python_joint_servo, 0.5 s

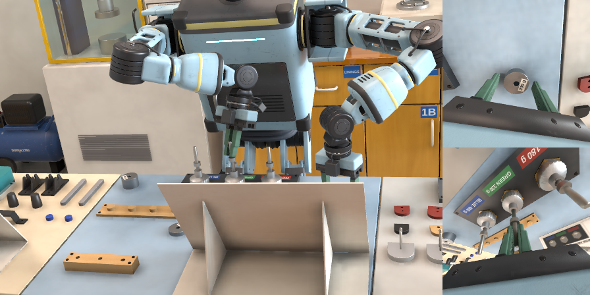R joints 117 1 -107 124 -109 94 -32, 332 -1 126, 39 -17 -90, 40 91 0, 9. L joints 114 60 -122 120 -105 64 -140, 386 299 24, 0 0 -100, 39 92 0, 68. Torso joints 448. Base. Camera 1884 471 862, -87 -28 -41, -25 96 -12
right.servo_j([2.045, 0.014, -1.872, 2.156, -1.899, 1.643, -0.557])
right.gripper.move(0.009)
left.servo_j([1.988, 1.050, -2.131, 2.099, -1.837, 1.114, -2.442])
left.gripper.move(0.068)
torso.move(0.448)
base.move(0.000, 0.000, 0.000)

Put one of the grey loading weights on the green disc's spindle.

right.servo_j([2.036, 0.011, -1.883, 2.151, -1.911, 1.638, -0.555])
right.gripper.move(0.000)
left.servo_j([1.967, 1.042, -2.134, 2.085, -1.855, 1.096, -2.438])
left.gripper.move(0.028)
